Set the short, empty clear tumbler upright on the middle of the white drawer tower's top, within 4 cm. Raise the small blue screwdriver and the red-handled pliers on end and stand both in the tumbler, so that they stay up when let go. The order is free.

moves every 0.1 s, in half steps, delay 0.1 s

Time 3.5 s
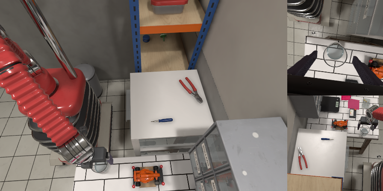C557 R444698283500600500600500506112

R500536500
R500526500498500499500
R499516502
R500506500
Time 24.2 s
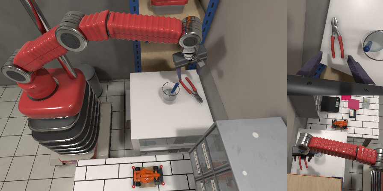C557 R553654376521597511405522478080

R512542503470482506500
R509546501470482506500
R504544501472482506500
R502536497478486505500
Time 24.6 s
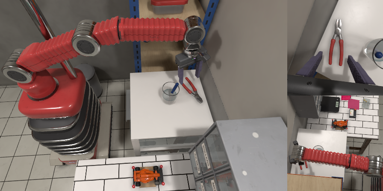C557 R555664377515598492409511461080

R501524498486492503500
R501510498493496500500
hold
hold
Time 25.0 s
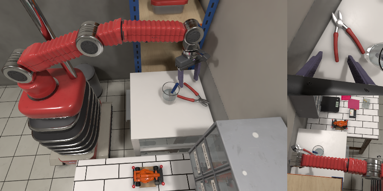C557 R556667376515598486410507457080

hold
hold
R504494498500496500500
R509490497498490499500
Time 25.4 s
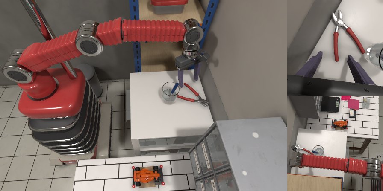C557 R556667376515598486411507455080

R514488490498480499500
R514488485498472499523
R511492479497468501500
R509496475497468501500
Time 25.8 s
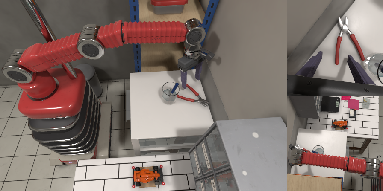C557 R558665373518598487421506439082

R502502471496468502500
R496506469497468505500
R490508467497470508500
R487510465497476508500
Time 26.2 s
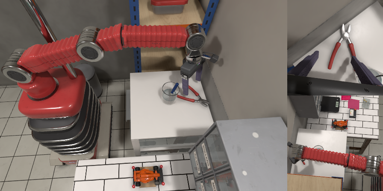C557 R558666366517598489438502422103

R489506474498486506500
R489504481
R492502490501500503500
hold
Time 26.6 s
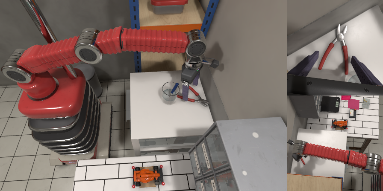C557 R556667362514598490443500418103

hold
hold
hold
R500502500500502500500
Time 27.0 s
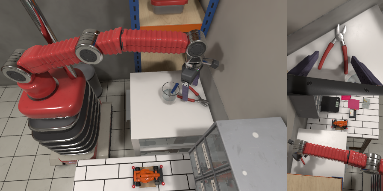C557 R556668362514598490443500418103

R500506500
R500508500500502500500
R501506498
R501506498500502500500
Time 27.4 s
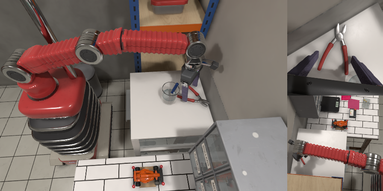C557 R556670362514599490441500419103

R500506500
R502506501500502500500
R500506500
R500508500
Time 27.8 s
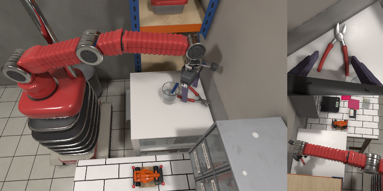C557 R556672362514599489440500420103

R500506500
R500508500
R500506500
R500506500
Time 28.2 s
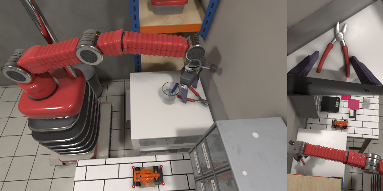C557 R556673362514599490440500420103

R500498500
hold
hold
hold
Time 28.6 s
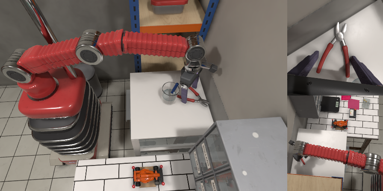C557 R556673362514599490440500420103

hold
hold
R500498500500500500460
R500498500500500500460
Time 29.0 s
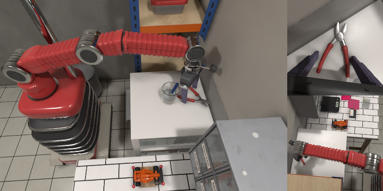C557 R556673362514599490440500420103

R500498500500500500460
R500498500500500500460
R500498500500500500460
R500498500500500500490
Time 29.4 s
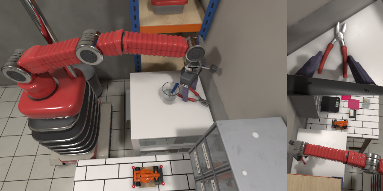C557 R556673362514599490440500420073

R500498500500500500490
R500498500498500499471
hold
R500498500500500500500
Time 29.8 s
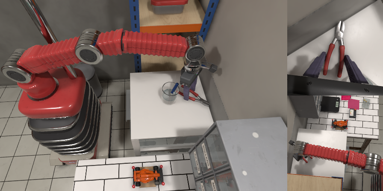C557 R556673362514598489440500420055

R500498500
hold
hold
hold
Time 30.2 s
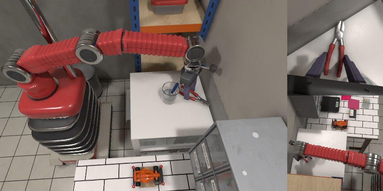C557 R556673362514598489440500420054

R495484504
R492468509503502499500
R495444511511510498500
R496428507521518497500
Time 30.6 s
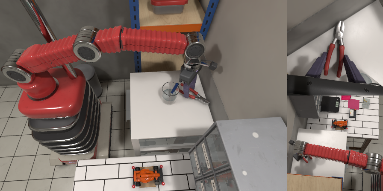C557 R555667363514599492438503422054

R495420504528522494500
R492422505529522495500
R491424503529524495500
R489428502529524495500
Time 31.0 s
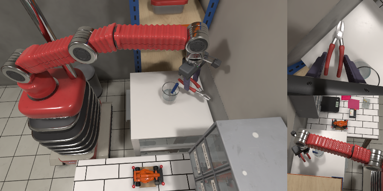C557 R553651364518598511426521436054

R487428501529524495500
R486434500529524495500
R484436499529524495500
R482438498529524495500
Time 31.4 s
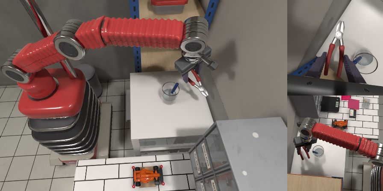C557 R550637364525593528417536457054

R479440499529522495500
R478442497528524494500
R479446496528524494500
R477448495529524495500
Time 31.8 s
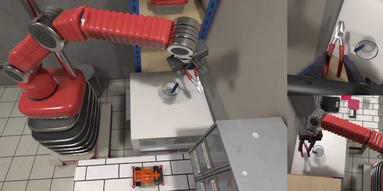C557 R546625364536584542413546482054

R476452494529524495500
R476454494528522494500
R476456494529522495500
R476458494528524497500
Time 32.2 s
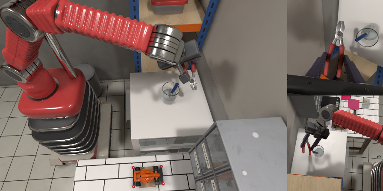C557 R540616363547571552414551508054

R476462494528524497500
R476466494528522494500
R475470491528524494500
R477472492528524497500
